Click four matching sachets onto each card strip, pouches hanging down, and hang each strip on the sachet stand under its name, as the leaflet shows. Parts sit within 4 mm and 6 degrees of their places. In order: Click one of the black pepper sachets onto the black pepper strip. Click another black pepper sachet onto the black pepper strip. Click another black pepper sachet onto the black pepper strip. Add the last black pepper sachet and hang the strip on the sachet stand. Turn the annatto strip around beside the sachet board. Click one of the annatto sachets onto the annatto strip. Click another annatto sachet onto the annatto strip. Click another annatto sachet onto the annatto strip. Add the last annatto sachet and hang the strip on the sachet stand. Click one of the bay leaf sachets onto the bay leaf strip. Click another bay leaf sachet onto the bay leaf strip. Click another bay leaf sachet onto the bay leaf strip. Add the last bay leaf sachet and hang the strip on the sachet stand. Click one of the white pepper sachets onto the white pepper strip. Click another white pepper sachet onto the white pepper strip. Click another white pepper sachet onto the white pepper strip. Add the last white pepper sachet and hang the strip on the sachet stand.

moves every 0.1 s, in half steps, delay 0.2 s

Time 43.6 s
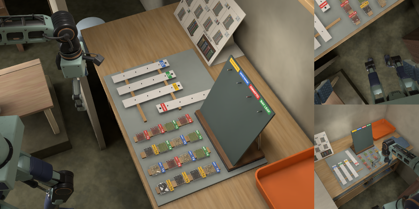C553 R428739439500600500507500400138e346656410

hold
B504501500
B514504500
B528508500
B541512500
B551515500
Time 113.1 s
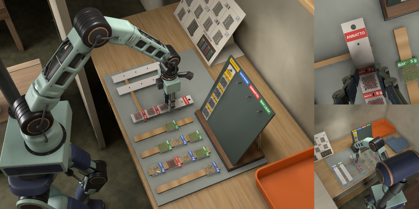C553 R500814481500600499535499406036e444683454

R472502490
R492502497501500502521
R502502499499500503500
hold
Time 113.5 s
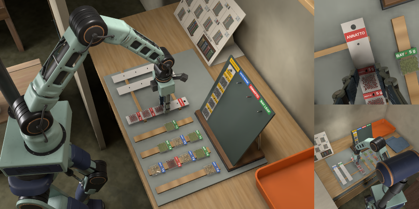C553 R495815479501600500535499406036e441681453

R498500501
R499498498
R501478493
R504454483
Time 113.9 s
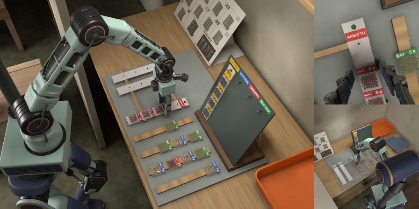C553 R495815479500600499535499406057e442681453

R510448452
R514456418500498500500
R521470397
R521484393
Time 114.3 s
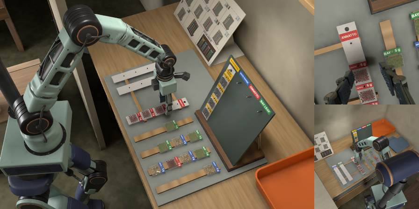C553 R496806472500600499536499407057e439676449

R521496393500500500500
R520502391
R520506391
R521510393
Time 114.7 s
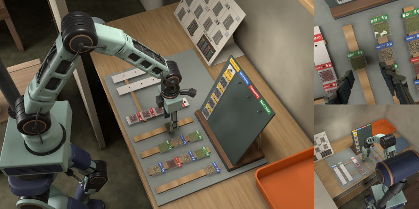C553 R501803448500600500536500407057e438673437

R521518393
R520524400499498498500
R514532426
R508534457
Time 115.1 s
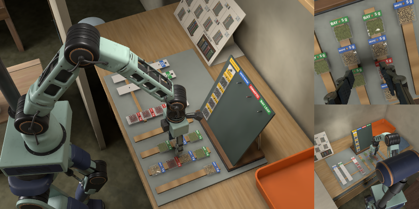C553 R505806424500600500536500407057e442674427

R504522483
hold
hold
hold
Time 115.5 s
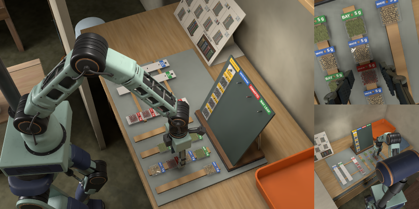C553 R506811416500600500537500407057e446677421

R498514501
R498526501500498500500
R501526502
R500518500
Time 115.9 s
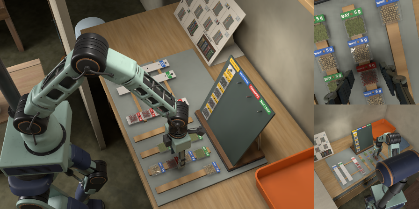C553 R506813416500600500537500407057e447678421

R498512501
hold
hold
R500500500500500500474
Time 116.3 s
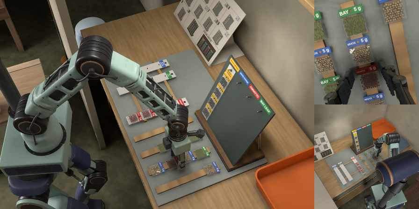C553 R506817416500600500538500407057e449680421

hold
hold
hold
hold
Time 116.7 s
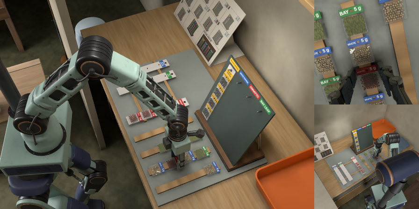C553 R506817416500600500538500407045e449680421

hold
R501498502
R499484513
R498468531
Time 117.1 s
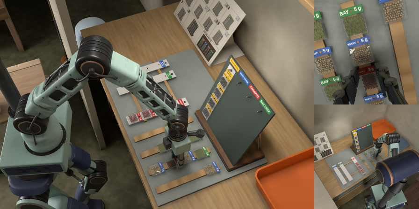C553 R506817416500600500538500407036e449680421

R495468565
R492476593
R493484605
R492488608501502502500
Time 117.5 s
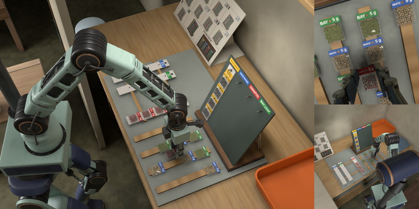C553 R505811426501600500538500407036e446677425

R492492608
R495494609
R494496607
R494500607500500500500
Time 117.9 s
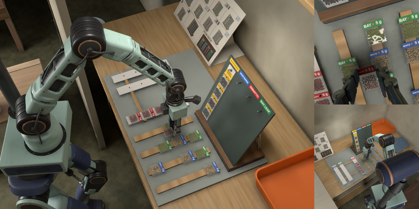C553 R504809450500600499537500407036e444677437

R496504606
R498506601500502500500
R504514579
R507518551
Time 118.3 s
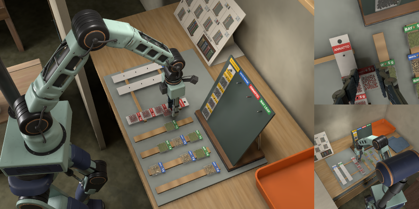C553 R504809473500600499537499407036e443680448

R506512524
hold
hold
hold
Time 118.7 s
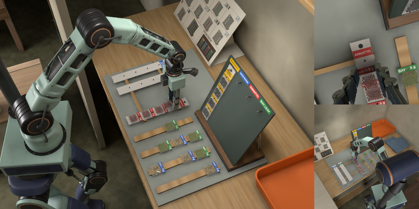C553 R505812483500600499536499407036e445685455

R512504503500502500500
R520508507500504500500
R518508505
R511506504
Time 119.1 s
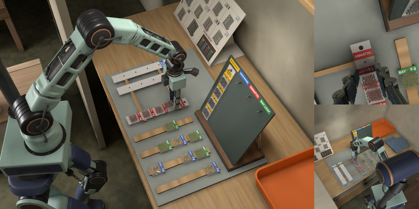C553 R506812484500600499535499406036e446685455

R507508501
R507512501
R504514500
R500516500
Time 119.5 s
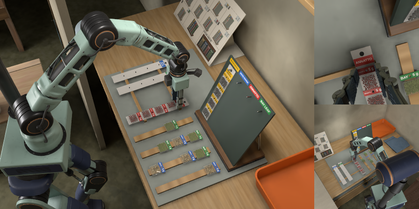C553 R509814484500600499535499406036e448688456

R500522500
R498528501
R498530501
R498526501
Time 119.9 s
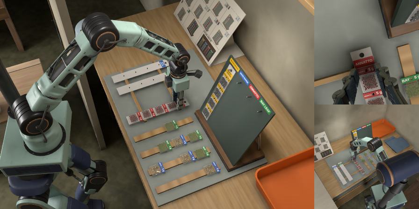C553 R509815484500600499535499406036e449689456

R498510501
R500494500
R500490500
hold
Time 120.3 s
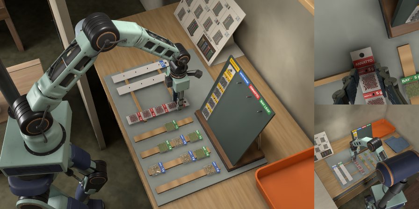C553 R509816484500600499535499406036e449689456

hold
hold
R499472498
R497444493501500497500
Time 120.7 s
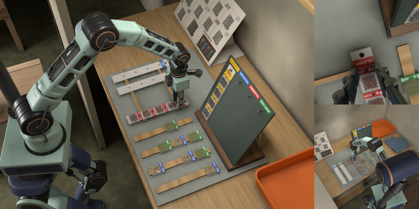C553 R509814484500600499535499406036e448688456

R496422476505500491500
R495410459506500484500
R495404443508500477500
R495410433510500472500
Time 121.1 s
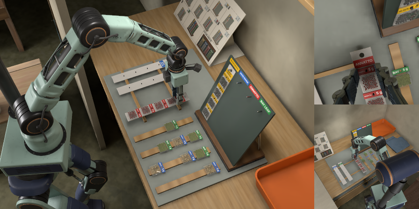C553 R509801481505600502535500406036e443681452

R498416425511498471500
R500420419511498471500
R505424420511500471500
R508424418511500471500
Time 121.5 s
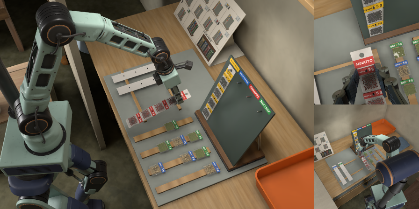C553 R507782466527596510535500406036e424665438

R514426416510500472500
R520430415510500472500
R532434417511498469500
R545438422511498469500
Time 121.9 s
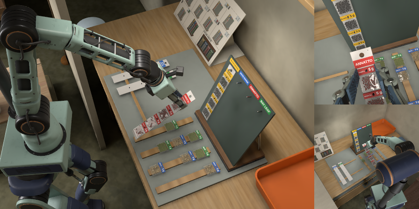C553 R509765447547586518535500406036e405658426

R567450432511500471500
R584464448511500471500
R596488474511500471500
R599508497511500471500e586520493
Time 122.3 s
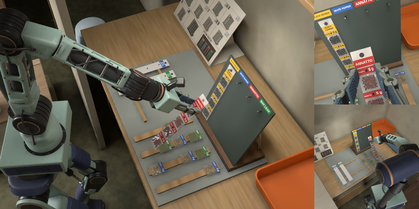C553 R521753431565571525536501407036e400657422

R597524517510500474500
R593532529509500475500
R578532529508500477500
R556526524505500482500
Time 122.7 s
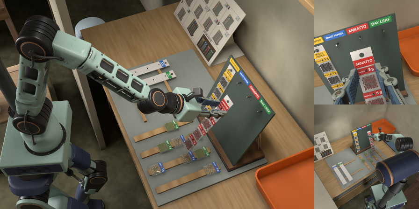C553 R539754430576557530536501407036e417661420

R532514519504500489500
hold
hold
R497502503
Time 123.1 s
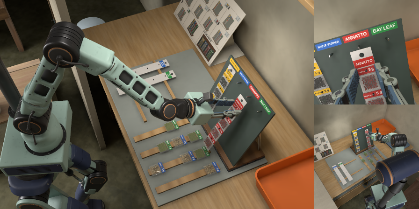C553 R553760434584545532536500407036e432667421

hold
hold
hold
hold
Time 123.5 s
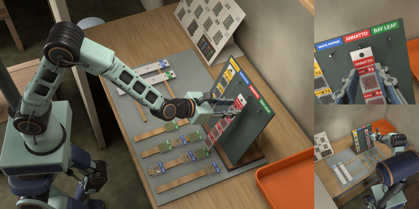C553 R553760435583545532536500407036e432667421

R498500501
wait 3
R509492505501500497500
R515488509502500495500
R517494508503500492500
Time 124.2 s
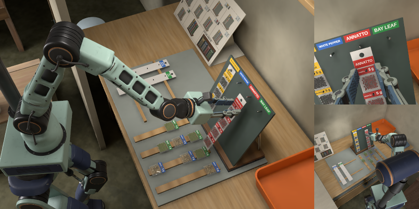C553 R552760435583545532536500407036e432667421

R516500506503500492500
R518504507503500492500
R522508510503500492500
R522512510504500494500
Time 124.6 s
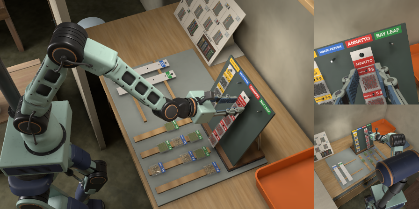C553 R556759436586540533536500407036e434669422

R518512507502500495500
R515508504
R511506504501500497500
hold
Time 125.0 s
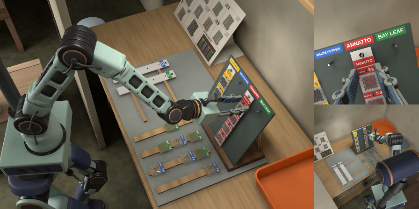C553 R560761438587535534536500407036e440672423

hold
R499502498
R497500497
hold
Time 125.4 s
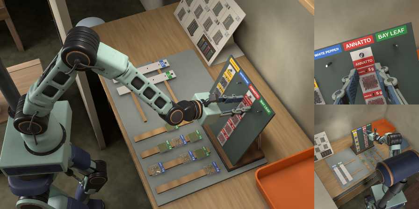C553 R561761439588534534536500407036e441673423

hold
hold
R501502502500500500519
hold
R500500500
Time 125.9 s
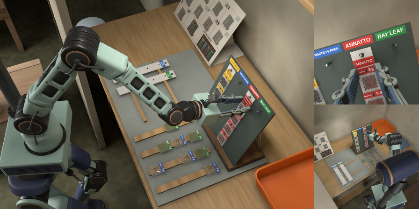C553 R561762438588534534536500407036e441673423

hold
hold
hold
hold
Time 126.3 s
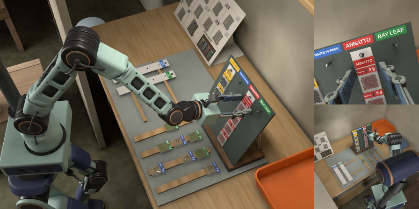C553 R561762438588534534536500407055e441673423

R487496495
R474490490498500501503
R468484487496500506500
R466486486494500516500
R453490483491498524500
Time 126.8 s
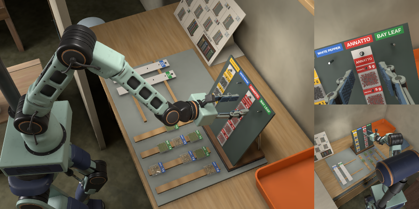C553 R557760437587535534536499407058e439672423

R442496477487498532500
R443514474486500534500
R453534477486500532500
R463550481486500532500
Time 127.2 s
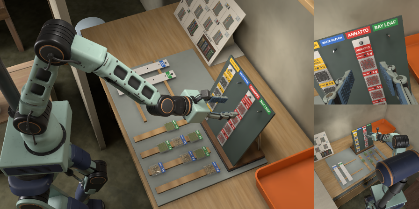C553 R546759433579553531537500407058e427665421

R469556485486500534500
R476562489486500534500
R481568491486500534500
R483570492486500534500
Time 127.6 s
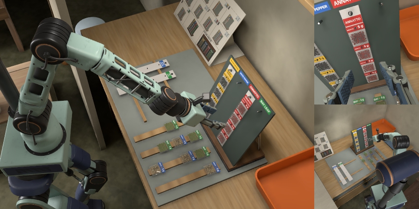C553 R538770429563574525537500407058e425664421

R484570494486500532500
R487570495486500532500
R489570494486500534500
R491572495486500534500
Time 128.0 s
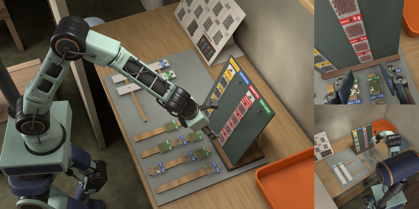C553 R535785428542589517537500407058e435669429

R494572496486500532500
R497572499486500532500
R500570500487500530500
R500558500489500524500
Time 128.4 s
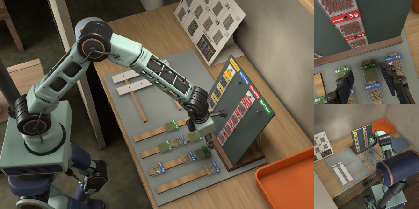C553 R533800427517598507537500407058e448681438

R500542500493500518500
R500522500
hold
R500498500
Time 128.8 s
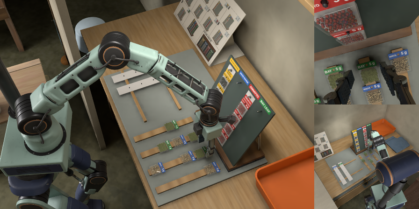C553 R533811427500600500537500407058e459696443

R501498502500500500500
hold
R500500500
hold
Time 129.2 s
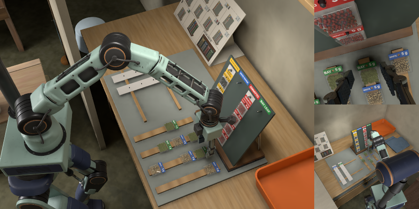C553 R533812427500600500537500407058e460696443

hold
R502500499
hold
R502500499
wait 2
R500510500
R503520501500498500500
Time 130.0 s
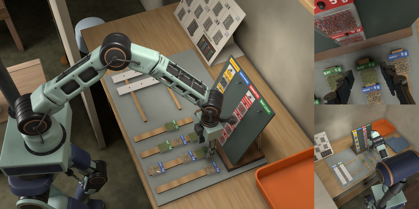C553 R534812427500600500537500407058e460697443

R503524501
R501520502
R500512500
R500504500
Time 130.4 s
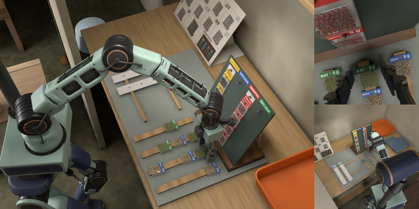C553 R534815427500600500538500408058e461699443

hold
R500500500500500500473
R500500500
hold
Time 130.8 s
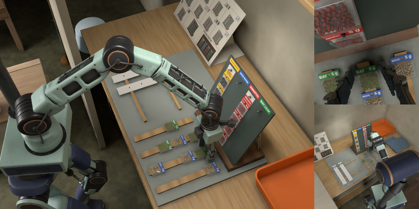C553 R534817427500600500538500408058e462699443

hold
hold
hold
R499498503
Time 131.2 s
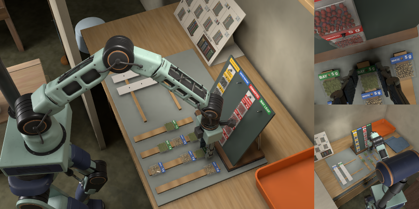C553 R534816427500600500538500408039e462699443

R488486512
R472474525
R450472546e458458533
R431478562
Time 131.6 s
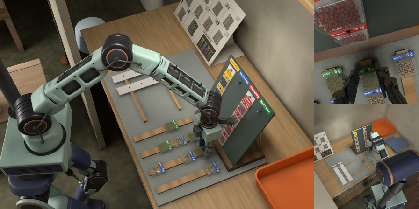C553 R533815428500600500538500408036e461698444

R422484571
R418488572
R420490572
R420492572
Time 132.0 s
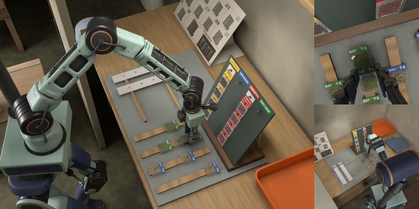C553 R517810442501600500538500407036e450688451

R420494572
R420494572
R420494572e444478531
R419496574e441480530
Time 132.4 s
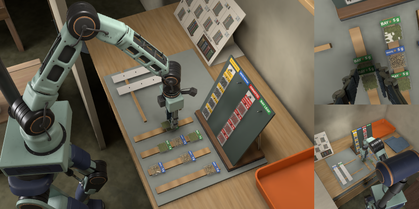C553 R500808458501600500538500407036e437679458

R421498573
R422498571
R421498573
R421498573
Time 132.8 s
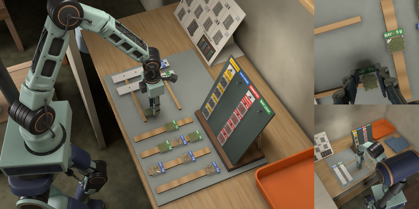C553 R482808475500600500538500407036e424674464

R421500573
R421500573500502500500
R422502573
R428506570
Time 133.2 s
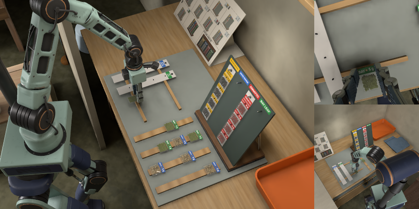C553 R465807491500600500537500407036e413672468

R447512558
R466516543
R485512522
hold
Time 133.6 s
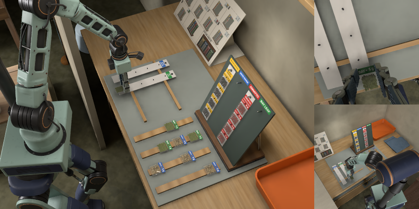C553 R452809505501600500537499407036e404673473

hold
hold
R516506506500498500500e506510513
R527512512
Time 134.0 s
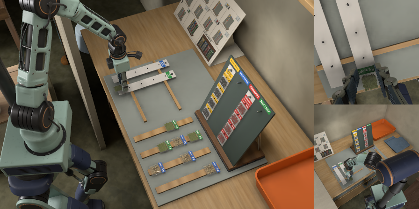C553 R451810507500600500537500407036e403674474

R524512511
R516510506
R510510502
R507512501
